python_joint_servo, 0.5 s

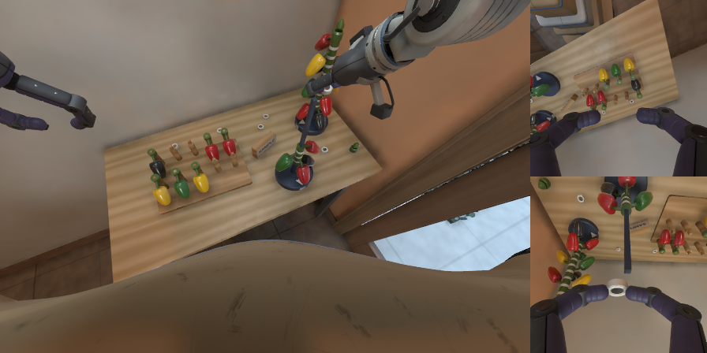R joints 127 29 -102 131 -70 -8 84, 413 -146 1165, 55 19 -81, -33 94 -1, 18, tips 0 -19 130, 0 15 131. L joints 155 45 -111 133 -78 41 84, 286 280 1217, 16 -1 -99, 3 100 0, 39, tips 0 28 130, 0 -28 131. Torso joints 587. Base. Camera 78 -3 1436, 45 -3 -89, -6 -100 0
right.servo_j([2.215, 0.514, -1.776, 2.291, -1.219, -0.135, 1.459])
right.gripper.move(0.018)
right.move_thumb(0.000, -0.019, 0.130)
right.move_index(0.000, 0.015, 0.131)
left.servo_j([2.697, 0.786, -1.937, 2.330, -1.358, 0.710, 1.464])
left.gripper.move(0.039)
left.move_thumb(0.000, 0.028, 0.130)
left.move_index(0.000, -0.028, 0.131)
torso.move(0.587)
base.move(0.000, 0.000, 0.000)

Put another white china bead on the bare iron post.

right.servo_j([2.182, 0.458, -1.791, 2.242, -1.197, -0.167, 1.453])
right.gripper.move(0.003)
right.move_thumb(0.000, -0.008, 0.123)
right.move_index(0.000, -0.002, 0.121)
left.servo_j([2.698, 0.789, -1.936, 2.333, -1.357, 0.711, 1.466])
left.gripper.move(0.040)
left.move_thumb(0.000, 0.029, 0.130)
